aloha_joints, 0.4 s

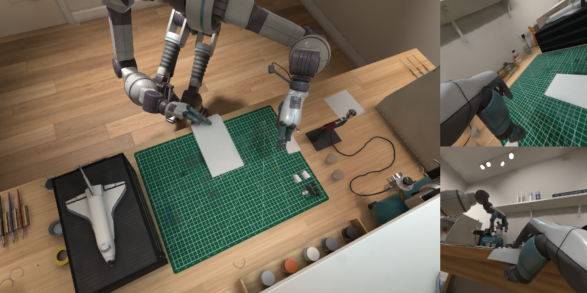R joints 44 9 -48 119 -108 29 154, 444 314 -10, -8 91 -41, 41 40 82, 33, tips 21 21 153, 22 94 155, 9 54 93. L joints -9 54 72 133 67 -75 19, 465 609 122, 20 4 -98, -95 -22 -20, 51, tips 22 -9 153, 21 -106 155, 8 -55 93. Torso joints 272. Camera 965 512 904, -43 -10 -90, -35 93 7
[-0.165, 0.936, 1.263, 2.315, 1.177, -1.305, 0.336, 0.43, 0.022, -0.009, 0.153, 0.021, -0.106, 0.155, 0.008, -0.055, 0.093, 0.771, 0.165, -0.846, 2.083, -1.882, 0.512, 2.680, 0.28, 0.021, 0.021, 0.153, 0.022, 0.094, 0.155, 0.009, 0.054, 0.093, 0.272]

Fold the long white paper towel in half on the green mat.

[-0.166, 0.936, 1.264, 2.316, 1.178, -1.305, 0.336, 0.42, 0.022, -0.010, 0.153, 0.021, -0.106, 0.155, 0.008, -0.054, 0.093, 0.807, 0.211, -0.898, 2.048, -1.565, 0.409, 2.345, 0.28, 0.021, 0.021, 0.153, 0.022, 0.094, 0.155, 0.008, 0.056, 0.095, 0.272]
